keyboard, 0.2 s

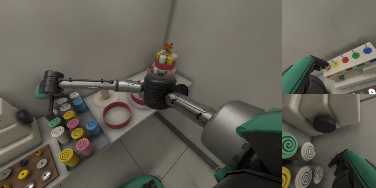R -374 397 348, -5 81 58, -100 0 -8, 36, tips 15 12 124, 15 82 125, 6 43 74, -9 40 66, -22 39 59. L -502 172 18, 0 100 1, 81 1 -58, 96, tips 15 12 123, 21 -106 124, 4 -106 125, -13 -107 122, -28 -104 102. Base. Head -24 39. Camera 512, 4 72 70, 100 -5 0

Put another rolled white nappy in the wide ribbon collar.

R> f16 x4 thumb 0 -1 0 index 0 1 0 little 1 0 0
